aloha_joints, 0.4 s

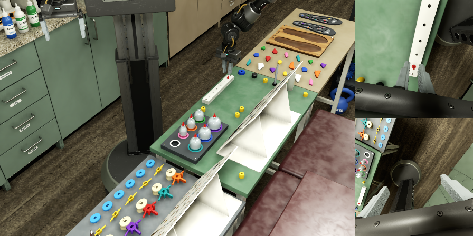R joints 130 37 -106 140 -71 27 -167, 364 -230 492, 0 0 -100, 0 -100 0, 110. L joints 18 78 -117 125 11 -45 45, 48 428 78, -1 0 -100, -67 -74 0, 18. Torso joints 919. Base. Camera 1623 23 1125, -77 8 -64, 12 99 -2
[0.318, 1.369, -2.046, 2.180, 0.199, -0.794, 0.790, 0.16, 2.265, 0.653, -1.845, 2.450, -1.243, 0.470, -2.913, 1.00, 0.919, 0.000, 0.000, 0.000]

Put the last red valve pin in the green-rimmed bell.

[0.300, 1.337, -2.128, 2.116, 0.329, -0.747, 0.738, 0.16, 2.268, 0.653, -1.844, 2.452, -1.243, 0.471, -2.911, 1.00, 0.918, 0.000, 0.000, 0.000]
